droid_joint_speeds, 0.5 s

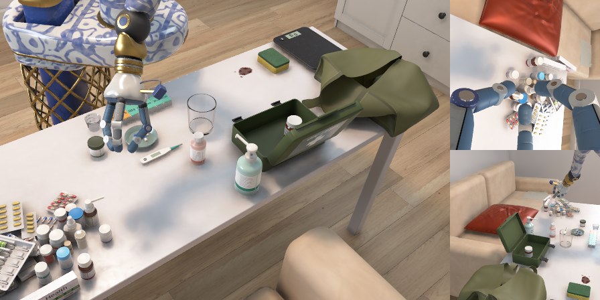R joints 23 41 -55 127 143 21 -51, 199 -510 208, 4 -70 -71, -84 -41 35, 27, tips 0 -22 147, 19 11 147, -19 11 146. Torso joints 517. Camera 473 -1202 926, -6 71 -70, 99 14 6

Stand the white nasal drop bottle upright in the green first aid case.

[0.47, 0.42, 0.14, -0.29, 0.13, 0.10, 0.13, 0.80, 0.000, 0.000, 0.000, 0.000, 0.000, 0.000, 0.000, 0.000, 0.000, 0.001]
